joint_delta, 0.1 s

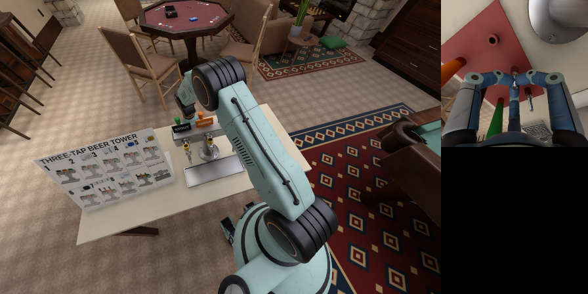R joints -6 49 80 -1 43 -102, 568 58 46, 0 0 -100, -32 95 0, 3, tips 0 -9 132, 8 5 132, -8 4 132. Torso joints 267. Base. Camera 33 176 741, 46 -26 -85, -49 -87 0

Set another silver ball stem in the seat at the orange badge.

R500481503500515500497t500505497i494496496m507496495
